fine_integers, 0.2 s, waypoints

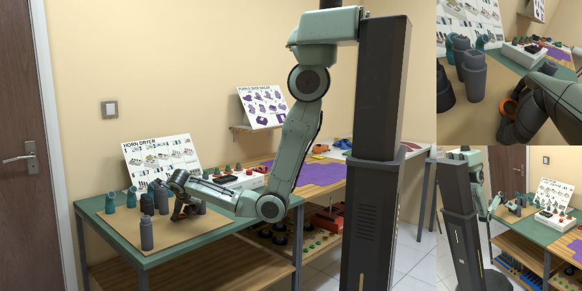R 608 -17 7, 33 2 -94, 4 -100 -1, 28, tips 23 23 129, 22 87 130, 8 53 81, -13 49 72. Base. Camera -232 968 584, 54 -82 -21, -84 -55 -2
60795,-1719,699,-30841,-644,-5270,2753,2320,2331,12913,2233,8731,13016,802,5257,8123,-1332,4883,7233,0,0,0

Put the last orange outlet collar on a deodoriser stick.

60673,-1808,1085,-30895,-636,-5171,1242,2359,4696,12120,2602,6570,12104,802,5257,7834,-1331,4961,7104,0,0,-2
